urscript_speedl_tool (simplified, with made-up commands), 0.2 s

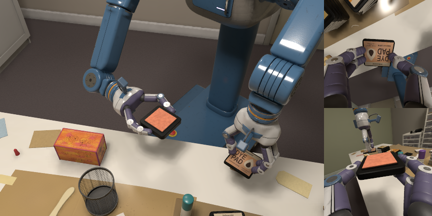R 1 540 480, 76 0 -65, -64 13 -76, 60, tips 0 -42 145, 12 48 147, -12 21 144. L 199 547 375, -1 100 0, -76 -1 64, 47, tips 0 31 145, 12 -34 147, -12 -34 147. Camera 684, 1 72 70, 100 -1 0

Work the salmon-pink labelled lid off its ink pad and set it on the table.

right: speedl(in_tool([0.000, 0.000, 0.000, 0.00, 0.00, 0.00]), a=5)
right: rq_move(165)
right: set_thumb([0.000, 0.000, 0.000])
right: set_index([0.000, 0.000, 0.000])
right: set_middle([0.000, 0.000, 0.000])
left: speedl(in_tool([-0.071, -0.176, 0.141, 0.03, -0.01, 0.02]), a=5)
left: rq_move(190)
left: set_thumb([0.000, 0.000, 0.000])
left: set_index([0.000, 0.000, 0.000])
left: set_middle([0.000, 0.000, 0.000])
